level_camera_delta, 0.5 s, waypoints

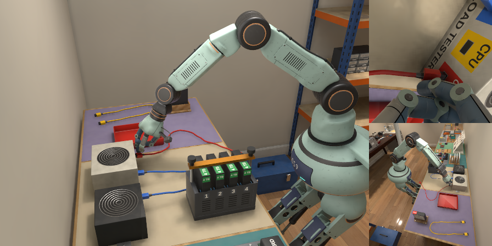R -176 694 1013, -45 89 -11, -86 -46 -23, 14, tips 0 29 103, -6 -7 138, -5 4 144. Base. Camera 757, -1 49 87, 100 2 0

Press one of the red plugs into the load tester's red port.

R501505500500500499506t500500499i499514503m509482492 B500500500
